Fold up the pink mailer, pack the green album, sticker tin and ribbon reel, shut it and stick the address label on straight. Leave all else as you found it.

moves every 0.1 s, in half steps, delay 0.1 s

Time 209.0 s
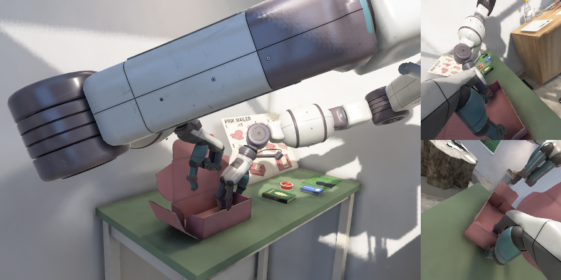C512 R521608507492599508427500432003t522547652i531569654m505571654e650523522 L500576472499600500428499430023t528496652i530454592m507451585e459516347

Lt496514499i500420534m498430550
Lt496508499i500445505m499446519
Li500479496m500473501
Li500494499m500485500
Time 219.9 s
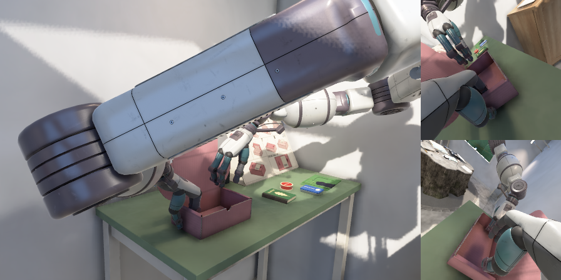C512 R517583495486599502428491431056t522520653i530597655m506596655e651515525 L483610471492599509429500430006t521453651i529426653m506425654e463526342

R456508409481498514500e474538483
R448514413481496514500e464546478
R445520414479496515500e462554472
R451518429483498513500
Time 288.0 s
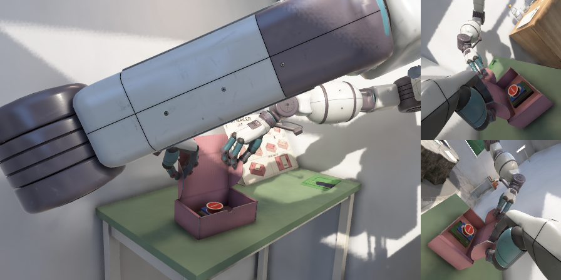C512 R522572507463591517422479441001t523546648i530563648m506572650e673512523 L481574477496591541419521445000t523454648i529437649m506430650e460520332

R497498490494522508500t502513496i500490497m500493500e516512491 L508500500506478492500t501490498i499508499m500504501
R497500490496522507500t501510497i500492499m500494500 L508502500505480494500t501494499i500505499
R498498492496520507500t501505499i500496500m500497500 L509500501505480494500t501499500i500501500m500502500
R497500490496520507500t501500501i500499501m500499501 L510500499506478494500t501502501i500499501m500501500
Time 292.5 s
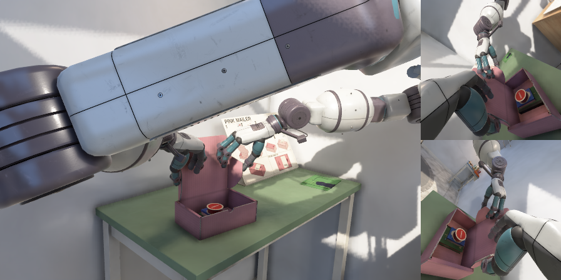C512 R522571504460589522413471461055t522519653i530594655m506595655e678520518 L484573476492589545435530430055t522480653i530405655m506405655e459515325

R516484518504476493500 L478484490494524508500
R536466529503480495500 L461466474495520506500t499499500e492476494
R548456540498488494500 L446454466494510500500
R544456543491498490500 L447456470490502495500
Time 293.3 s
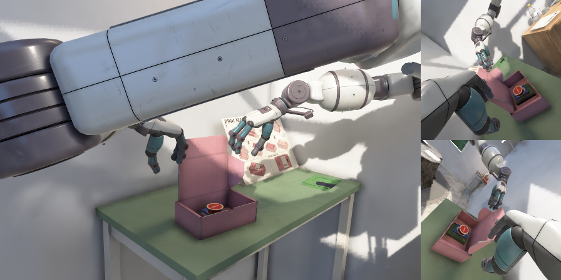C512 R532561515469595509413476457053t522521653i530594655m506595655e683502523 L470563470502594533430525433053t521479653i530405655m506405655e456509326

R489500520473524487500 L484500517479476479500
R491500517473524487500 L484500515479476479500e494486527
R491500517473524487500 L488502514479476479500e494486527
R489500518473524487500e481496508 L486500515479476479500e494488529
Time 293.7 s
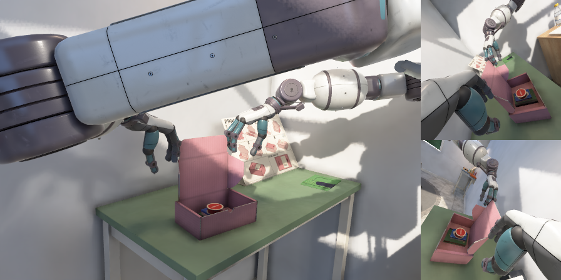C512 R531562518478597494406478476053t522521653i530594655m506595655e679503524 L468564473512597519446522419053t521479653i530405655m506405655e455507332

R489502520473524487500 L484504515478476477500e496492528
R489504520473524487500 L484502517480476477500
R489502520473524487500 L484502517481476479500
R491504517473524487500 L486504515479478479500
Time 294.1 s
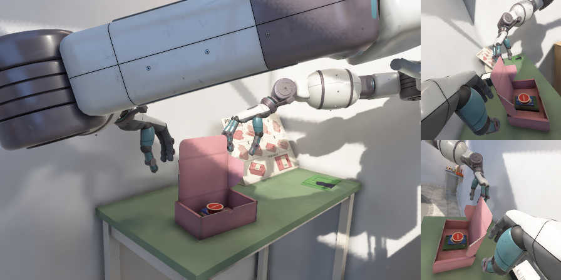C512 R529562522485596478401483496053t522521653i530594655m506595655e675503525 L465564476526596508464517408053t521479653i530405655m506405655e454505338

R488506516473524487500 L488506516479478479500
R486512515473524487500 L491512519479476479500
R479522506478520488500 L502522520482480482500
R470536490486512494500 L518536526490488488500
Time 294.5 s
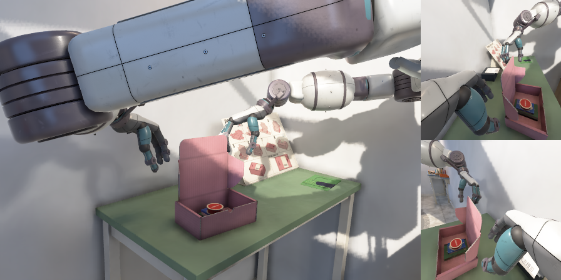C512 R526563524488592462401494515053t522521653i530594655m506595655e671504526 L464566479540592498482506402053t521479653i530405655m506405655e454505344

R464546478495506497500 L531546526496494495500e506516527
R464550471 L539550526
R470538476 L532536522
R485522486 L520522511
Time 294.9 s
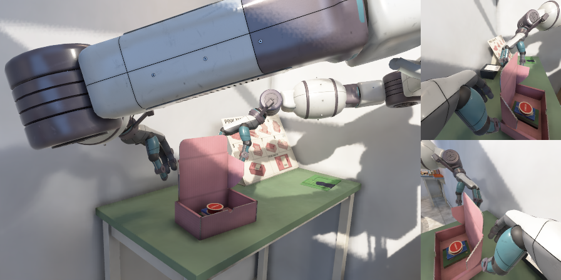C512 R519572520489590458402497519053t522521653i530594655m506595655e664509526 L470574484543590497486504401053t521479653i530405655m506405655e456508350

R496506495
hold
hold
L500502500
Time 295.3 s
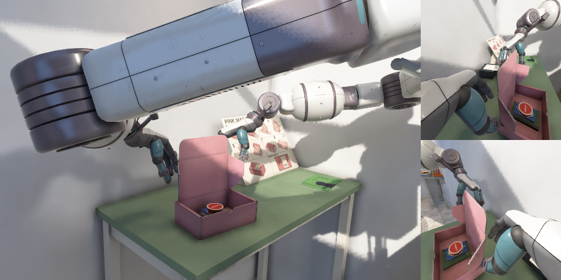C512 R518574519489590459402496519053t522521653i530594655m506595655e662510526 L472576485543590497486504401053t521479653i530405655m506405655e456509351

hold
hold
L499500502
hold
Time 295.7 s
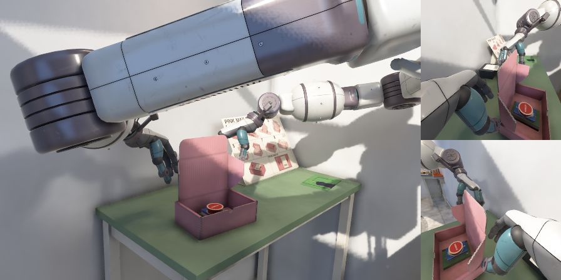C512 R518574519489590459402496519053t522521653i530594655m506595655e662510526 L472576485543590497486504401053t521479653i530405655m506405655e456510351

L500500500
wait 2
R498502499491498499500 L507502496496498493500
R496502495484494496500e484504501 L514504492492496486500
R498502488482496497500 L520506492492496486500
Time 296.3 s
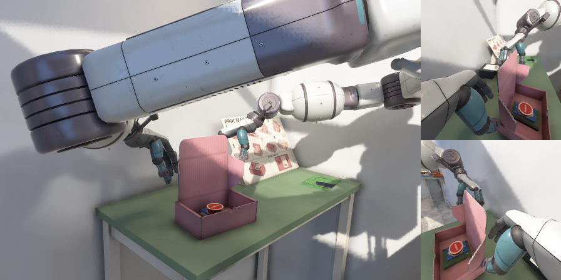C512 R518574518489590457402497519053t522521653i530594655m506595655e662511526 L472576485544590497486503401053t521479653i530405655m506405655e457510352

R499500482487498500500 L523504493497498489500
R499502475492500500500 L524500495500500492500
R496502472492500502500 L526500496500500492500
R491500476492500502500 L525498501500500492500
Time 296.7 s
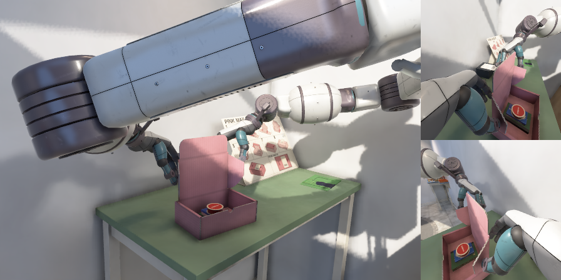C512 R518574515491585449401500517053t522521653i530594655m506595655e660512525 L477577483552585495488501401053t521479653i530405655m506405655e457512351

R488500481492500500500 L525502505500500492500t501500500
R492502488494500500500 L514502506498500494500
R496502495
Lt502499500
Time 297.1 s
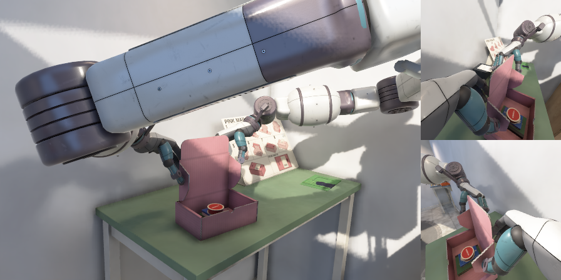C512 R516574510490583444401500517053t521521653i530594655m506595655e659514525 L481577484556583494488501401054t520479653i530405655m506405655e458513352

hold
hold
hold
R499500498496508501500t501500500i500497499m500498500 L502500501501492496500t501499500i499502500m500502500
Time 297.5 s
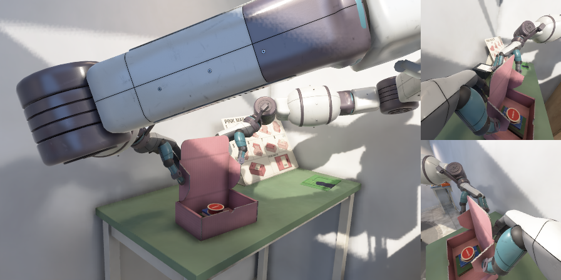C512 R516574510490582444401500517053t521521653i530594655m506595655e659514525 L481577484556582494488501401054t521479653i530405655m506405655e458513352

R499500496494516502500i500494500m500495500 L504500501500484494500t501500500i499505500m500505500e497498482
R500502494492520502500 L506502498500480492500i500505500m500505500
R498500492492522502500i500495500m500495500 L506498498500480492500i500505500m500505500
R496502493490526503500i500494500m500495500 L508502500501474489500t501499500i500505500m500505500
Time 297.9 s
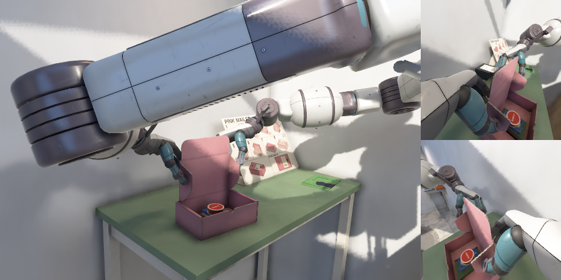C512 R515574510485580443403499525050t521520653i530589655m506591654e661514524 L482577484559580499497501400050t521480653i530410655m506409655e457513349

R494502494491530505500i500494500m500495500 L507502504503468489500i500505500m500505500
R496502495489532505500i500494500m500495500 L505502503503466489500t501499500i500505500m500506500
R496500493490534507500t501501500i500494500m500495500e523492499 L507502504503468489500i500505500m500506500e497494470
R496502495490532507500i500494500m500495500 L507502502503470489500i500505500m500506500
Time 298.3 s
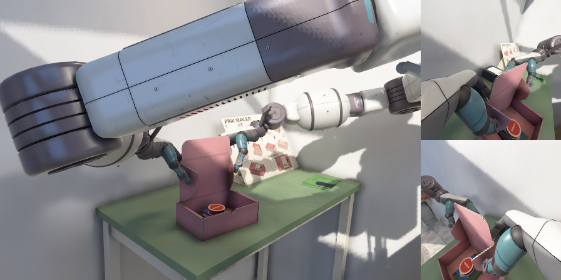C512 R514574509471576441410500544044t520519653i530582655m506584655e666514524 L483577485564576512517501401045t520481653i530416655m506416655e457514342

R494502495492530507500i500494500m500495500 L507504504503470489500i500505500m500506500
R494504494492530507500i500494500m500495500 L504504505503470491500i500505500m500506500
R493502496492530507500i500494500m500495500 L504504505503470491500i500505500m500506500
R493502496494528506500i500499500m500495500 L504502505504472493500i500505500m500506500
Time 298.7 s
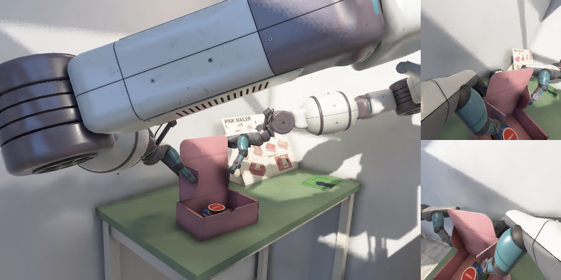C512 R513575508456570444421499562037t520519653i530575655m506578655e670515522 L484577486566571526537500407038t520481653i530422655m506423655e457512337

R493500498497526505500m500495500 L503502503503474495500i500505500m500505500
R495500497499524502500t501504500i500498499m500498500 L505500503503476497500t501495500i500501500m500501500e498488492
R496500499501524502500t502519498i499488496m500497498 L506500505502478499500t502484498i500506497m500503498
R494502500500524500500t503533493i499479492m500493496 L504500505500478500500t503470494i500515494m500507496
